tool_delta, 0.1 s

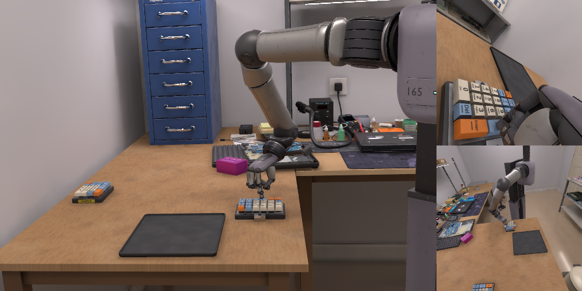R 93 425 1310, -9 97 -22, -77 -21 -61, 0, tips 18 37 67, 15 39 104, 5 37 63, -9 34 55. Base. Camera 464, -1 21 98, 100 5 0

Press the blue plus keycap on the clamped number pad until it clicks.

R500496509500500500500t500500500i499503501m500500500r500500501 B500500500
